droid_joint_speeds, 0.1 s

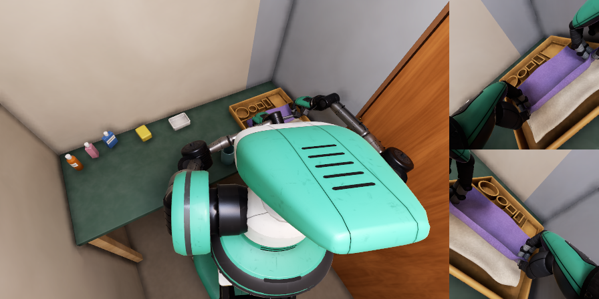R joints 56 54 -56 85 68 -51 -5, 595 -283 70, 4 -5 -100, 88 47 1, 1, tips 16 41 123, 23 57 125, 6 57 125, -10 43 56, -22 42 51. L joints 60 2 -72 83 16 -93 85, 512 -100 69, 2 -7 -100, -96 -27 0, 0, tips 16 -41 123, 24 -58 125, 7 -56 125, -10 -43 56, -22 -42 51. Torso joints 284. Base. Camera -134 162 940, 52 -7 -85, -6 -100 4

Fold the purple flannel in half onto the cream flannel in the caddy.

[-0.22, 0.24, 0.01, 0.23, 0.01, 0.17, 0.04, 1.00, 0.000, 0.000, 0.000, 0.000, 0.000, 0.000, 0.000, 0.000, 0.000, 0.000, 0.000, 0.000, 0.000, 0.000, 0.000, -0.13, -0.04, -0.11, 0.06, -0.11, -0.03, 0.13, 1.00, 0.000, 0.000, 0.000, 0.000, 0.000, 0.000, 0.000, 0.000, 0.000, 0.000, 0.000, 0.000, 0.000, 0.000, 0.000, 0.000, 0.000, 0.000, 0.00]
